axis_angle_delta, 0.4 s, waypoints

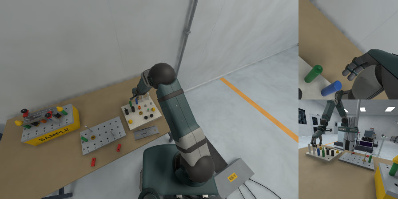R 597 288 131, 0 0 -100, 89 45 0, 34, tips 15 22 124, 24 71 125, 6 72 125. Base. Head 0 54. Camera 13 173 898, 59 0 -81, 0 -100 0

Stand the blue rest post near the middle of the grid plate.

position: 0.2 0.3 -3.4; rotation: 0.62 0.20 0.76 0.1; gripper: 3.4; thumb: 0.0 0.0 0.0; index: 0.0 0.1 0.0; middle: 0.0 0.0 0.0
base: 0.0 0.0 0.0
